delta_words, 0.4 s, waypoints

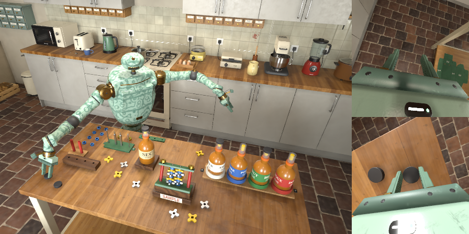R -755 1077 1006, -18 91 -37, -90 0 44, 43. L 486 1010 1699, 62 77 -14, -23 1 -97, 57. Base. Camera 1106, 1 54 84, 100 -2 0

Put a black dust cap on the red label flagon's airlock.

R right 18 up 59 away 10 ccw 3 close 10 L up 73 B500500500
